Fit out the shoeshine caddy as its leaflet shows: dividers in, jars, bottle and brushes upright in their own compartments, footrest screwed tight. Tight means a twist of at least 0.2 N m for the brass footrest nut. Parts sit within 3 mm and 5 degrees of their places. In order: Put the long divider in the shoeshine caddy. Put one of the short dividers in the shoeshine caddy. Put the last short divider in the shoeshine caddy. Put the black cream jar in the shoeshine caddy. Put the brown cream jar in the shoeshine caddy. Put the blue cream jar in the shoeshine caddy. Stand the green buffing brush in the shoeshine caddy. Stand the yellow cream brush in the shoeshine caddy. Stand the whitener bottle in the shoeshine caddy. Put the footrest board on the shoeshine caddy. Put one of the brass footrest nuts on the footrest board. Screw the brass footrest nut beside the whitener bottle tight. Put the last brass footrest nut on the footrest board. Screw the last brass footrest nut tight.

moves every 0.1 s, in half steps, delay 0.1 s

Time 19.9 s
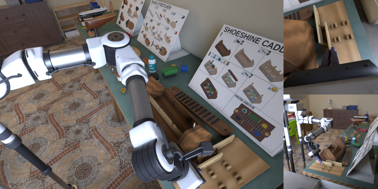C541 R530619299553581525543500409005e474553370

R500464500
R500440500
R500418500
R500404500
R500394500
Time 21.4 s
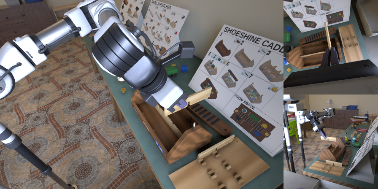C541 R518571324553581525543500410005e456530395

R458538591
R463554584
R466568575500498500500
R469580567
R473582556
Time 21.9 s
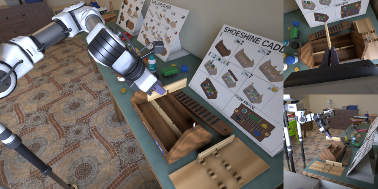C541 R508583347554581525543500410005e434537413

R479580543
R486570527
R493556514
R497536503
R500516500
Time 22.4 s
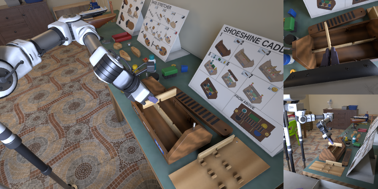C541 R503602357554581525543500410005e423548419

hold
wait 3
R500500500
R498504501
R496508501500502500500
R497510500
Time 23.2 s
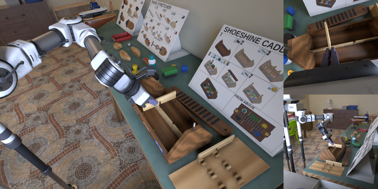C541 R503604357553581525544500410005e423549419

R500512500
R500512500
R500512500
R500512500
R500512500
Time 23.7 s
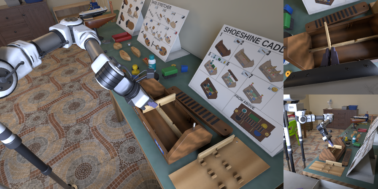C541 R503607357554581525543500410005e423551419

R500512500
R500512500
R500512500
R500512500
R500512500
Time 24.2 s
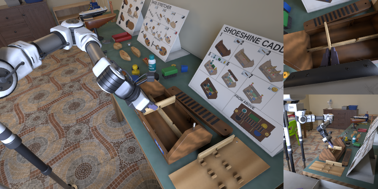C541 R503611358554581525543500410005e423552419

R500512500
R500512500
R499512498
R499512498
R500512500
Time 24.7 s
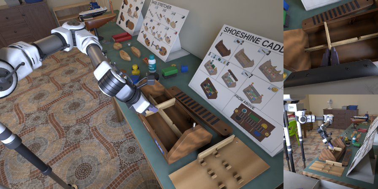C541 R503614358554581525543500410005e423554419

R500510500
R500510500
R500512500
R500512500
hold
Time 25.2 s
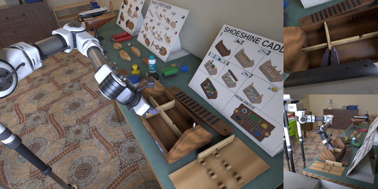C541 R503617358554581525543500410005e423556419

R500500500
hold
hold
hold
hold
hold
R500500500500500500510
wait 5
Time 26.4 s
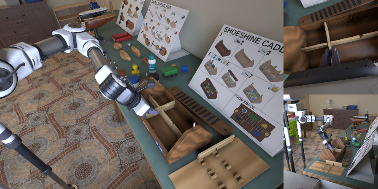C541 R503617358554581525543500410015e423556418

R500496500
R498476501
R498452501
R500438500
R500436500
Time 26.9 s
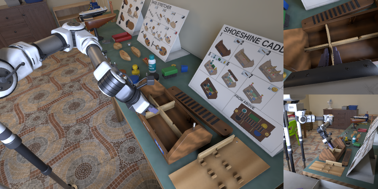C541 R503612358554581525543499410015e422554419

R501458502
hold
hold
hold
hold
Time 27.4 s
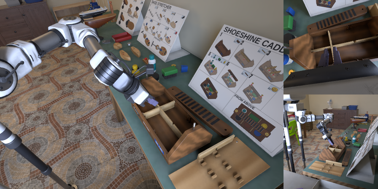C541 R503603358554581525543500410015e422549419

hold
hold
R502500499
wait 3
R515492490498500504503
R533482478496500508500
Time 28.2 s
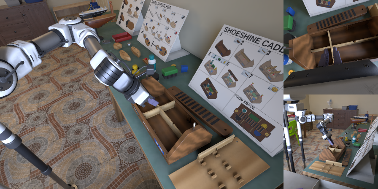C541 R503603357553581525543500410015e422549419

R551474468495500509500
R564472461495500512500
R573472453494500515500
R579476448493500516500
R582484446491498515500
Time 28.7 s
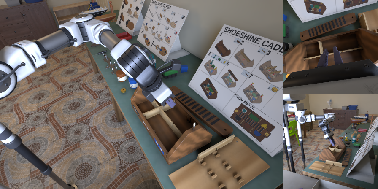C541 R519597347544588521543500410018e439547411

R584492444491498515500
R584500444493500516500
R583508447493500516500
R583518447491500515500
R581524447493500514500
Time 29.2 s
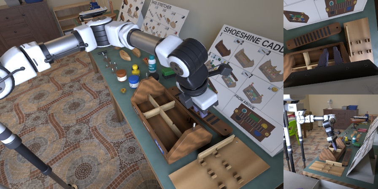C541 R541596333529595514544500410018e460546393

R573526453495500512500
R562526459493500511500
R548524471496500508500
R535518479497500505500
R520510489
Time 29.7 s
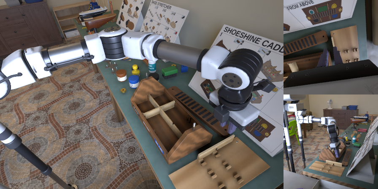C541 R557602321519598509544500410018e474549373

hold
hold
hold
R501514502
R504530502
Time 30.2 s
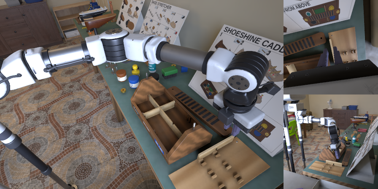C541 R559603320519598508544499410018e475549370

R505546503
R508552504500502500500
R508552504
R507546502
R504534502
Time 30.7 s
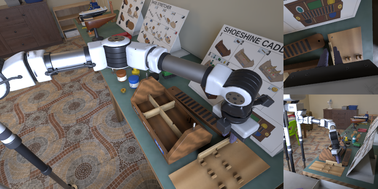C541 R561615321518598509543500410018e475555368

R501522502
R500512500
hold
hold
R500500500
R500500500500500500482
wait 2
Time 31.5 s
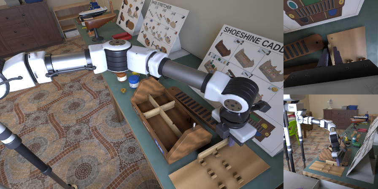C541 R561619322519598508543500410018e475557368

hold
hold
hold
R500496500
R500476500
R501452502
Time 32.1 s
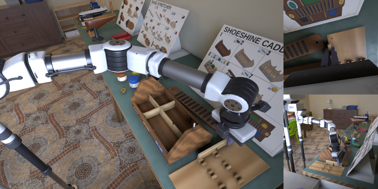C541 R561619322519598508543500410005e475557368

R501426502
R500408500
R500398500
R500392500
R497390503
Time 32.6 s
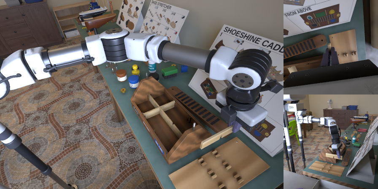C541 R561600322519598508543499410005e475547369

R491394508
R468412524
R442434540
R424468555e451496589
R416500561
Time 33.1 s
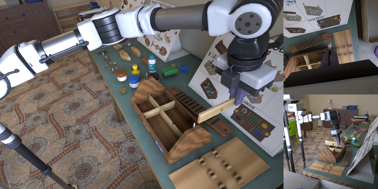C541 R554575326519598509543499410005e471535374

R419534559
R425560551
R439582539
R453594531500500500500
R465594524
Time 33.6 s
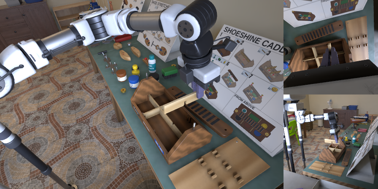C541 R535584340519598509543500410005e457541396

R476584517
R486568509
R494550502
R499528498
hold
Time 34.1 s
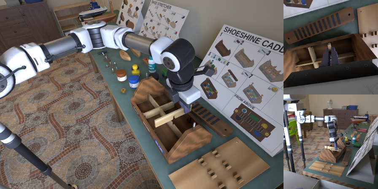C541 R529604344519598509543500410005e452551401

R500500500
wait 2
R500504500
R499508498
R499510498497498500500
R500510500
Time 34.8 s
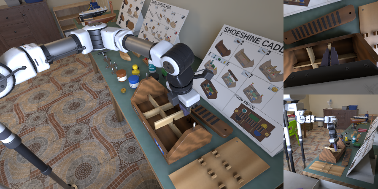C541 R529606344519598509543500410005e452552401

R500510500500500500500
R500512500
R499512498
R500512500
R500510500
